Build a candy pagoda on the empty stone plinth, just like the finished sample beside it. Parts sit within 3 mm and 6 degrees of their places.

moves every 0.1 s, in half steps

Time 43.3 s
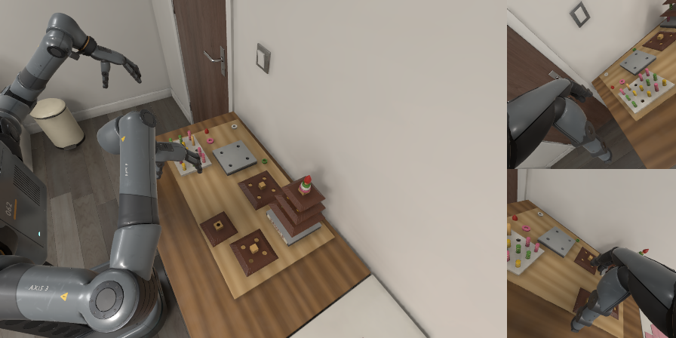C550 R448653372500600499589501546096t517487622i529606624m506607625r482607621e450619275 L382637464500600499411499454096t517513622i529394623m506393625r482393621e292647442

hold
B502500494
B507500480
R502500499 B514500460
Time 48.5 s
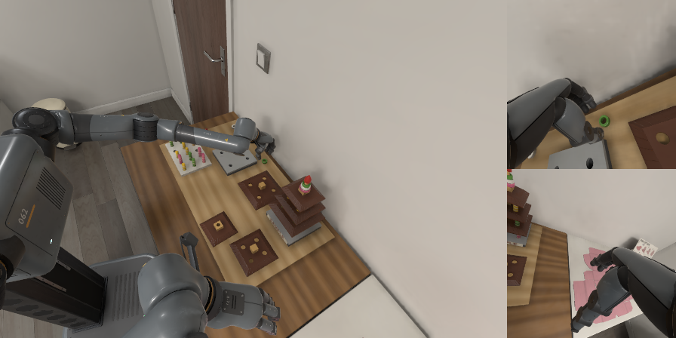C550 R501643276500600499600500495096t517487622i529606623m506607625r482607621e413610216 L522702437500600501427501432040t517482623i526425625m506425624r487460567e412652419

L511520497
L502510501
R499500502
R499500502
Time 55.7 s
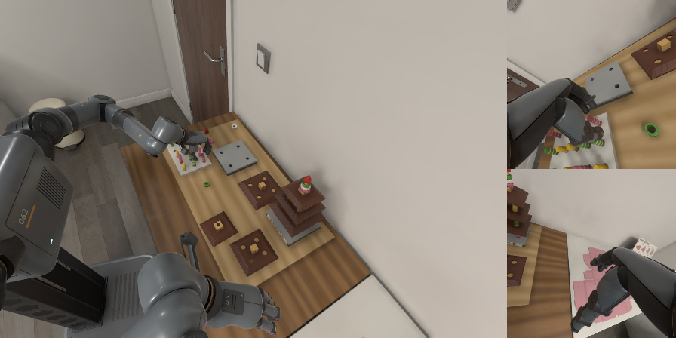C550 R501643276500600499600500494096t517487622i529606623m506607625r482607621e414611216 L455690425501600502433502426036t517480623i526427625m506427624r487460566e360658450

L483482558500486500500
L486494546500490500500
R501500498 L487500540500490500500e477484509
L488506538500490500500
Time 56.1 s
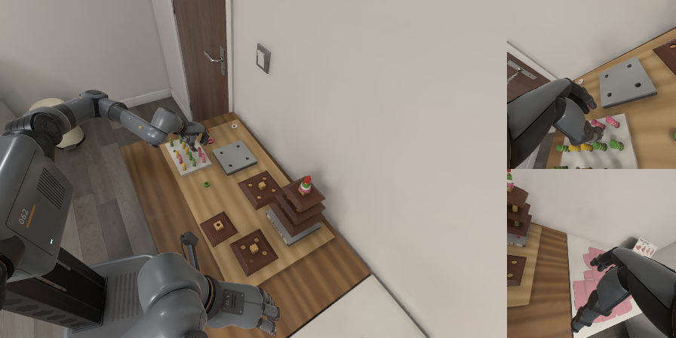C550 R501643276500600499600500494096t517487622i529606623m506607625r482607621e414611216 L452689434501600501438501421036t517480623i526427625m506427624r487460566e354655452

L490514539500490500500
L492518531500492500500
L496516515
L499510502502498501500
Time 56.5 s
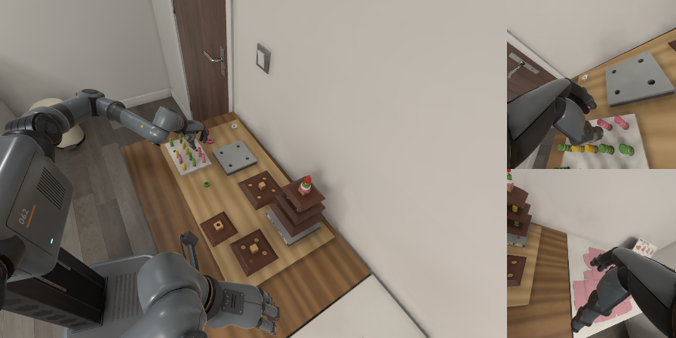C550 R501643276500600499600500494096t517487622i529606623m506607625r482607621e413611216 L450692440501600501443501418036t517480623i526427625m506427624r487460566e350654453

L501504498
hold
hold
hold
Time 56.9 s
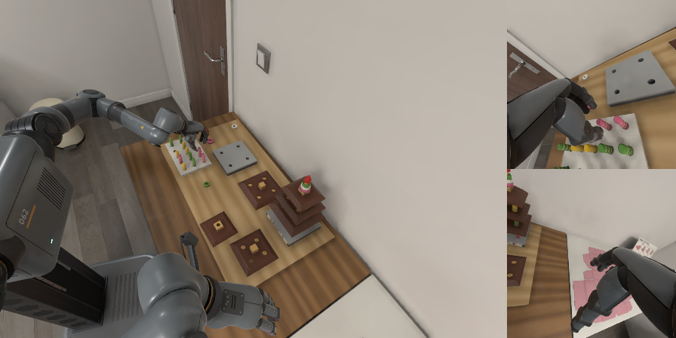C550 R501643276500600499600500494096t517487622i529606623m506607625r482607621e413611216 L450692440500600502443502418036t517480623i526427625m506427624r487460566e351654452

R499500502 L498512501t500495500i499506500m500505500
L498522499498500499500
L500528500i499506500m500505500
L500526500t500496500i499506500m500505500
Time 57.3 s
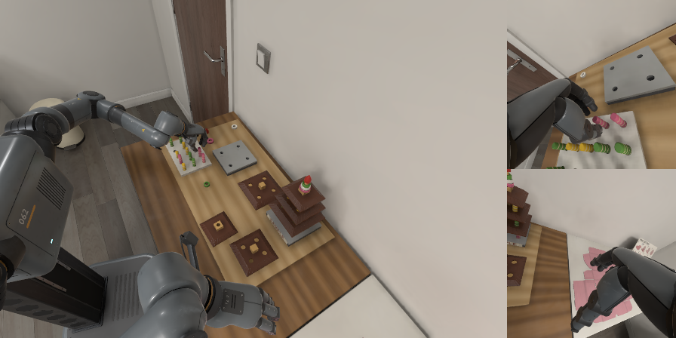C550 R501643276500600499600500494096t517487622i529606623m506607625r482607621e414611216 L450697440500600501443501418026t517475624i525434625m506432624r487460566e350656452

L500520500t500496500i499506500m500505500
L500512500t500496500i499506500m500505500
Lt500496500i499506500m500505500
Lt500496500i499506500m500505500
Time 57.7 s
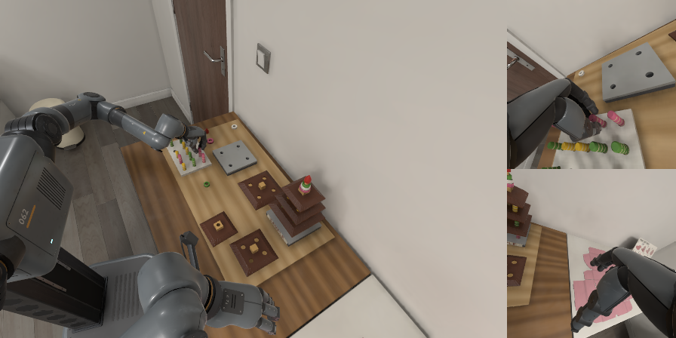C550 R501643276500600499600500494096t517487622i529606623m506607625r482607621e414611216 L450699440501600501443501418014t517470624i525441625m506439625r487460566e350657451

Lt500495500i499507500m500505500
Lt500495500i499507499m500505500
Lt500499500i500503499m500505500
L500498500m500505500
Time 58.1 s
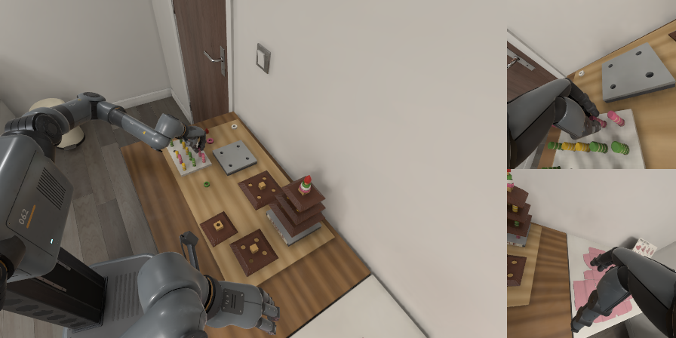C550 R501643276500600499600500494096t517487622i529606623m506607625r482607621e414611216 L450699440501600501443501418007t516469624i524446625m506444625r487460566e350657451

L500490500t501496499i500503499m500501499
L502478501t501492498i500504499r500500498
L512466503500502500500r500500497
L525458508500504500500t500494499m500501499
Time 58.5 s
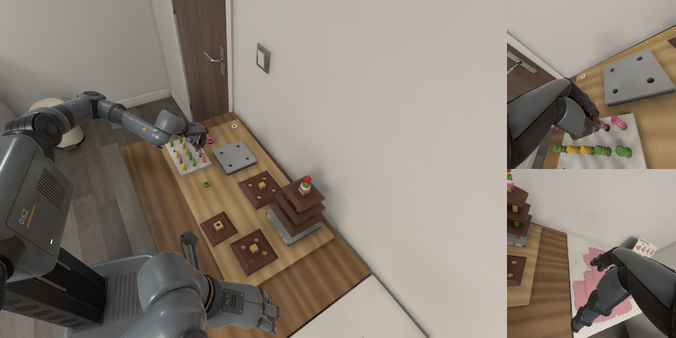C550 R501643276500600499600500494096t517487622i529606623m506607625r482607621e414611216 L451695441501600501443501418006t517467624i524446625m506443624r487460565e351656452

R501500498 L553464518500506500500m500502499r500500498e545488501
L577474528500508500500r500499498
L583482530500510500500
L574492525500508500500r500499498
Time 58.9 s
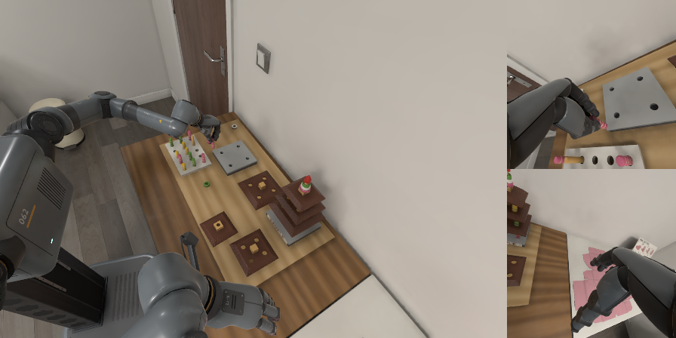C550 R501644276500600499600500494096t517487622i529606623m506607625r482607621e413611216 L467689446500600501437500422005t516467624i524446625m506444624r487459562e363655451

L568496524501508498500t501494498i500504498m500503499
R498498501 L564498523501508498500
L573500527501508498500i500504499r500500499
L581504529501508498500
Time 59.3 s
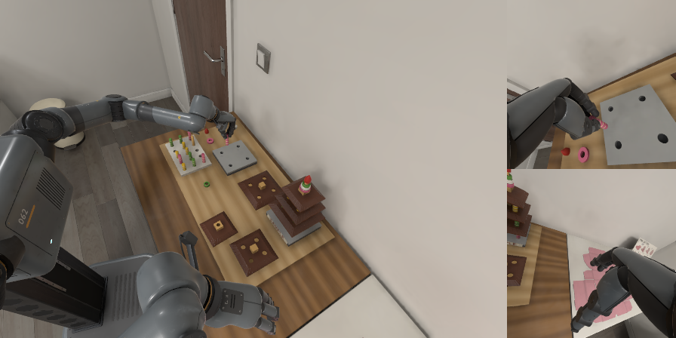C550 R500643276500600499600500494096t517487622i529606623m506607625r482607621e414611216 L481688451500600501434501425005t516466623i524446625m506444624r487458561e375655448

L570510524502508499500
R501500498 L552514516502506499500
R498500499 L527514509
L507512504
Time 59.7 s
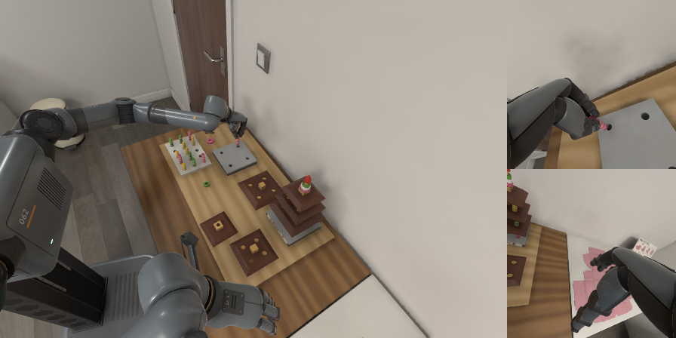C550 R501643276500600499600500494096t517487622i529606623m506607625r482607621e413611216 L492690455500600502430501428005t516466623i524447625m506444624r487458560e384655443

L498510501
hold
hold
hold
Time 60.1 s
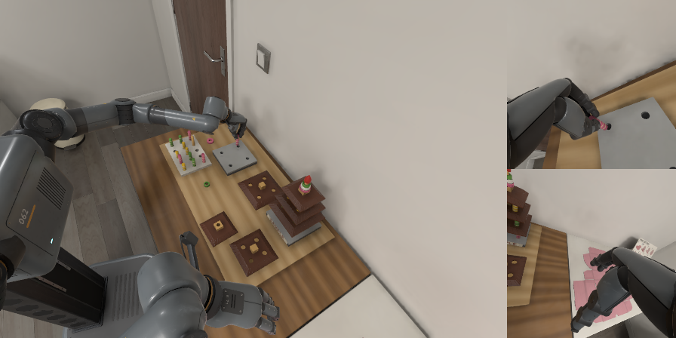C550 R501643276500600499600500494096t517487622i529606623m506607625r482607621e414611216 L492692455501600502430502428005t516466623i524447625m506444624r487458560e384656443

L502502499501500496500
R501498498 L505504495502500494500
L503506495
L503506497501500496500
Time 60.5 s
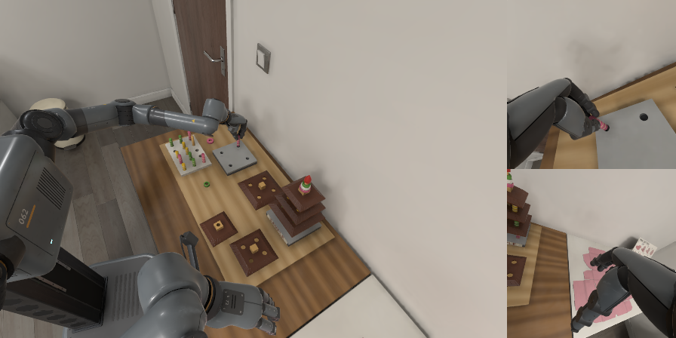C550 R501643276500600499600500494096t517487622i529606623m506607625r482607621e413611216 L493693455504600503431504428005t516466623i524447625m506444624r487458560e384656443

L501508498
L500512500
L499514502
L499514502e497496503
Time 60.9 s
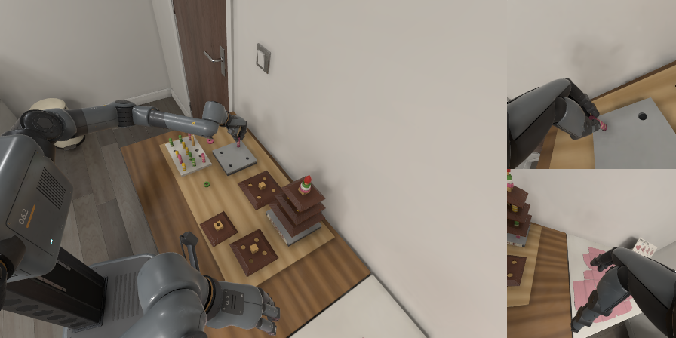C550 R501643276500600499600500494096t517487622i529606623m506607625r482607621e413611216 L493695455505600503431505428005t516466623i524447625m506444624r487458560e383658443

Le497496503
hold
hold
hold
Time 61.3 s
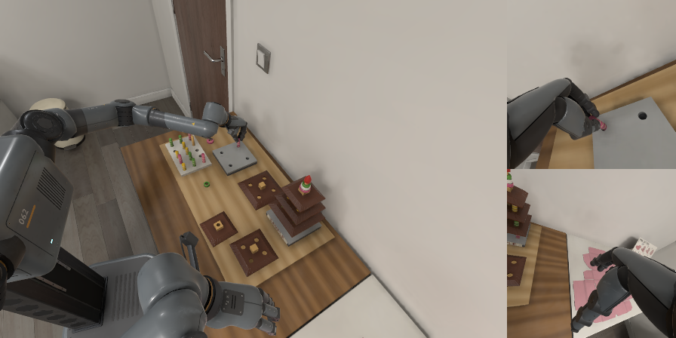C550 R501643276500600499600500494096t517487622i529606623m506607625r482607621e413611216 L493696455505600503431505428004t516466623i524447625m506444624r487458560e383657443

hold
Lt500497499i500502499m500501499
Lt500501500i500501500m500501500
R499500502 L498500499i500499500m500499500
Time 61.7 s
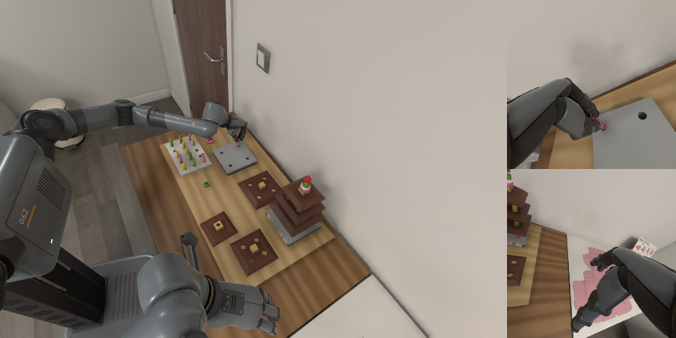C550 R501643276500600499600500494096t517487622i529606623m506607625r482607621e413611216 L493696455505600503431505428006t516468624i524446625m506444624r487458560e383657443

Lt500501500i500498500m500498500
Lt500502500i500497500m500497500
Lt500503500i500496500m500497500
Lt500508500i501488500m500491500r500501503
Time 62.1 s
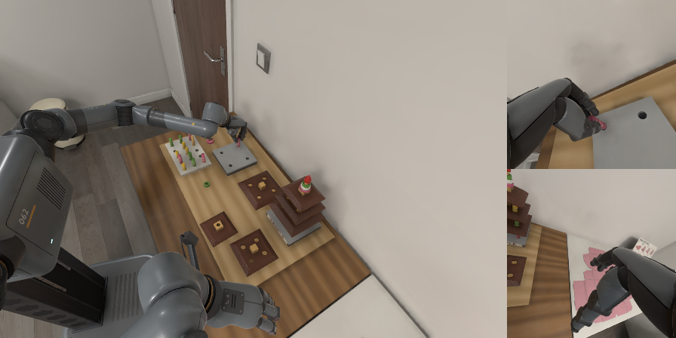C550 R501643276500600499600500494096t517487622i529606623m506607625r482607621e414611216 L493696455505600503431505428011t516470624i524444625m506441624r487458560e383657443

Lt500508500i501486500m500490500r500501504
Lt501505500m500492500r500501505
Lt501501500
Li500499500r500500502
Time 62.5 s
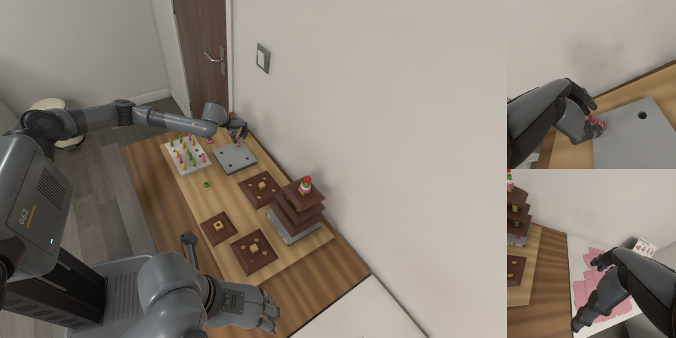C550 R501643276500600499600500494096t517487622i529606623m506607625r482607621e414611216 L493696455505600503431505428029t517476624i526430625m506431624r487460565e383657443

Lr500500501
L500494500r500500501
L500482500
L493468494
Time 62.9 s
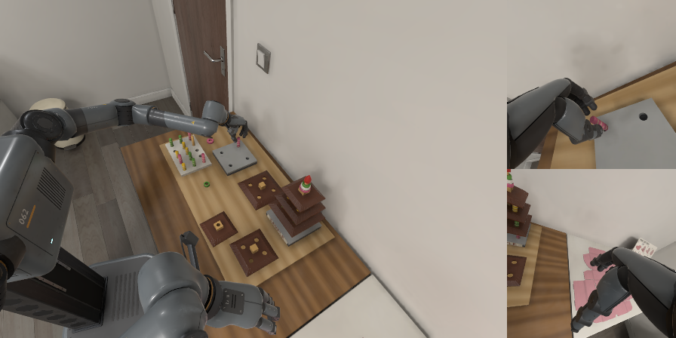C550 R501643276500600499600500494096t517487622i529606623m506607625r482607621e414611216 L493693455505600503431505428029t517476624i526430625m506431624r487460566e383657444

R499500498 L479456486499500502500
R498500499 L455456476
L431470462499498502500
L425488456
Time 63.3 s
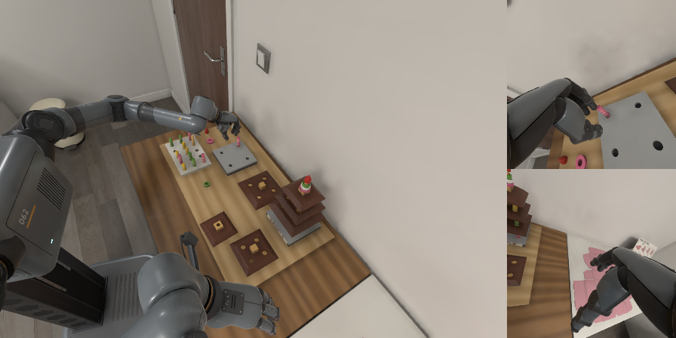C550 R501643276500600499600500494096t517487622i529606623m506607625r482607621e413611216 L484686449504600503431505428029t517476624i526430625m506431624r487460566e376655447

L434498460e452496518
L445504467499500504500
L447508466
R501500498 L442512462497498503500
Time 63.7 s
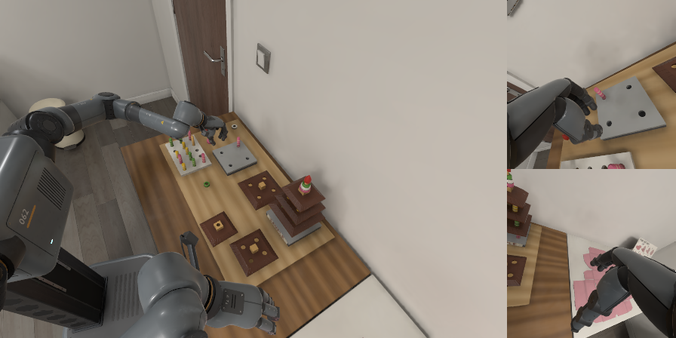C550 R501643276500600499600500494096t517487622i529606623m506607625r482607621e414611216 L469687440503600502431503427029t517476624i526430625m506431624r487460566e366655450

L429514457
L430516459499498504500
L446520467
L468520479
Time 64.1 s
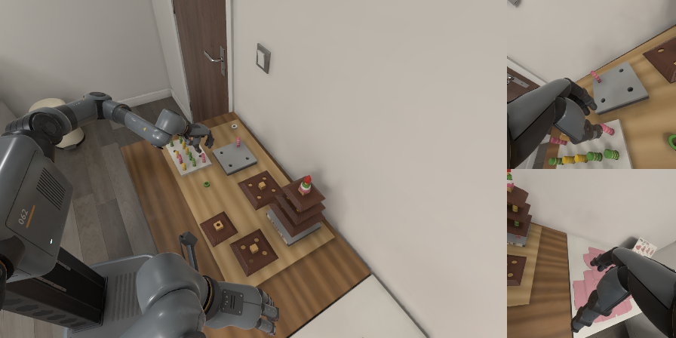C550 R500643276500600499600500494096t517487622i529606623m506607625r482607621e413611216 L456690432501600502432502427029t517476624i526430625m506431624r487460566e357656451

L488516491
L498510499
hold
L500502500
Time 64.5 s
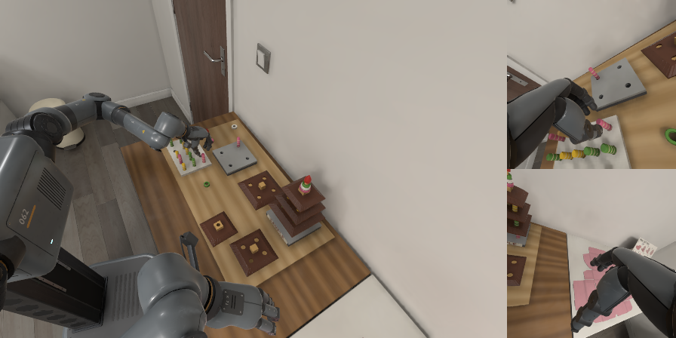C550 R501643276500600499600500494096t517487622i529606623m506607625r482607621e413611216 L455692432501600501432502427029t517476624i526430625m506431624r487460566e356657451

hold
hold
L498510501t500495500i499507499m500505500
R501500502 L495522503
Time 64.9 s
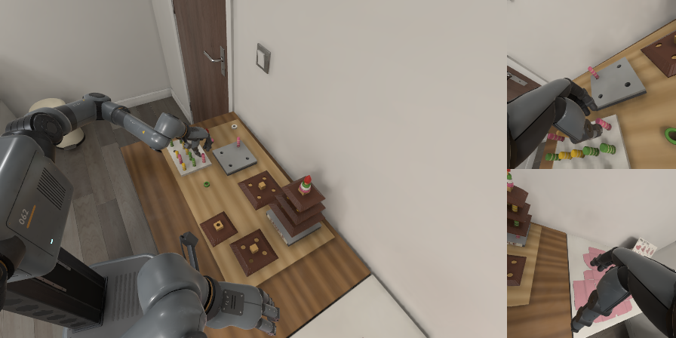C550 R501643276500600499600500494096t517487622i529606623m506607625r482607621e413611216 L455694432501600501432501427023t517474624i525434625m506433625r487460566e355657451

L497528503t500495500i499506500m500505500e494502498
L499528502t500496500i500504500m500505500e496502499
L500520500t500496500i500504500m500505500
L499512498t500496500i499505500m500505500
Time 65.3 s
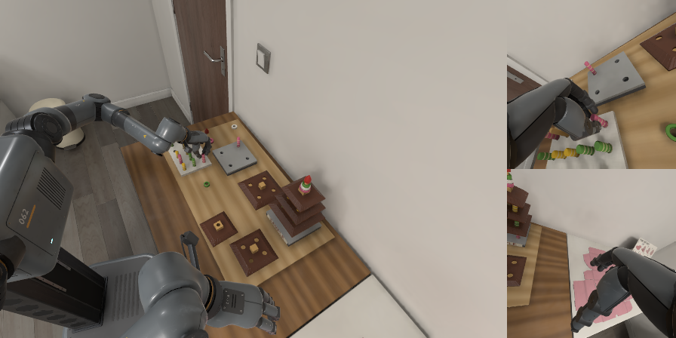C550 R501643276500600499600500494096t517487622i529606623m506607625r482607621e414611216 L455699432501600501432501427012t517468624i525440625m506440625r487460566e354658451

Lt500496500i500505500m500505500
R498498499 L500500500t500496500i500505500m500505500
Lt500501500i500500499m500505500
L500498500m500505500
